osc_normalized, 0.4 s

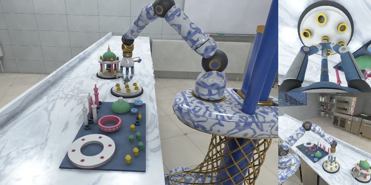R 485 -291 84, 3 0 -100, -3 100 0, 4, tips 0 -9 147, 9 5 146, -9 5 147. Base. Camera 389 849 509, 1 -91 -41, -100 -2 2

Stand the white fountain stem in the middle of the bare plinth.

[-0.005, 0.001, -0.049, 0.004, -0.011, -0.001, 1.00, 0.000, 0.000, 0.000, 0.000, 0.000, 0.000, 0.000, 0.000, 0.000, 0.000, 0.000, 0.000]
